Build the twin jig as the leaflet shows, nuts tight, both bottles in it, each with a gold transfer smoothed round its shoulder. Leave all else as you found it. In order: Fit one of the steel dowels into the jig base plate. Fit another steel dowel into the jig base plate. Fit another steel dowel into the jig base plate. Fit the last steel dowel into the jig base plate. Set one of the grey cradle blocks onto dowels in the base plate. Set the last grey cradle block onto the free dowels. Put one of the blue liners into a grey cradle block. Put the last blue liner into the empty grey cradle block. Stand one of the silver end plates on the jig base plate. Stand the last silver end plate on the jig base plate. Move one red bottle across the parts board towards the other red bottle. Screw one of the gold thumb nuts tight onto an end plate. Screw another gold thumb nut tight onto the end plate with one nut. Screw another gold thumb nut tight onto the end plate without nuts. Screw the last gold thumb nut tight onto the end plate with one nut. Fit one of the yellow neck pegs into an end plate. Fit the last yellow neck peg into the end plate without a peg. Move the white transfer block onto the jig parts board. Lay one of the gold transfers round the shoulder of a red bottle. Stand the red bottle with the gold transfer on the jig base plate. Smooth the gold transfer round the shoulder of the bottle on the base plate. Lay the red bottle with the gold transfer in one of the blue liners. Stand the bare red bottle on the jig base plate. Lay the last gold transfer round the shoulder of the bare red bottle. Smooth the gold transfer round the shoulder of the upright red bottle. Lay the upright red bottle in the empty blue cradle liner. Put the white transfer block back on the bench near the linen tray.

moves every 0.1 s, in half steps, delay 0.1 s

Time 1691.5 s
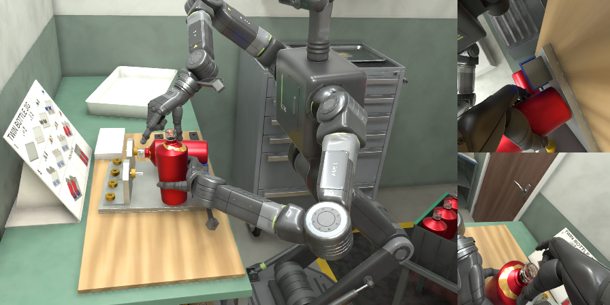C527 R463635526485598486425480437070t516490623i516605624m506544574r490541566l478539559e485564623 L469667529416528546451496413067t514499624i520417626m504417625r487417621l472412609e559643443

hold
hold
R501490503
R502480505
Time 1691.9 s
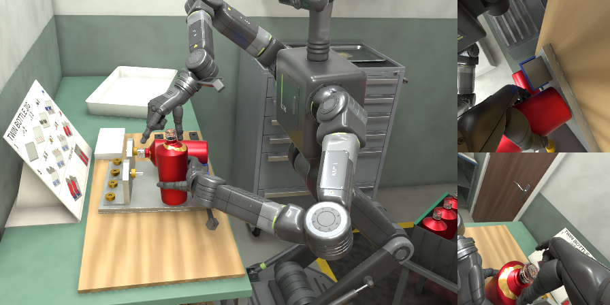C527 R463635526485598486425480437072t516488623i516605624m506544574r490541566l478539559e486564623 L469667529416528546451496413067t514499624i520417626m504417625r487417621l472412609e559643443

R502466505
R502456505e518476509
R503448503e519474511
R501446503e518476509
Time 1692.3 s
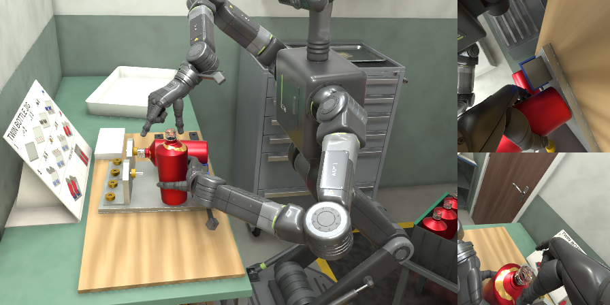C527 R464628527485598486425479437072t516488623i516605624m506544574r490541566l478539559e489560625 L469667529416528546451496413067t514499624i520417626m504417625r487417621l472412609e559643443

R490454498e511486504 Lt500438484l500510502
R475466493e503496497
R462482486e495506490
R455490484
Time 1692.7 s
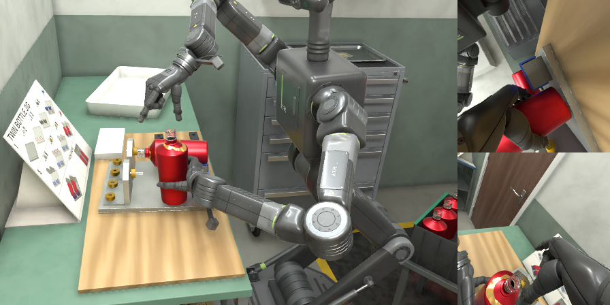C527 R460619525485598486425480437072t516488623i516605624m506544574r490541566l478539559e490558625 L469667529416528546451496413067t515500624i520417626m504417625r487417621l472412609e559643443

R453498483
R453498483
R457498484
R464496487
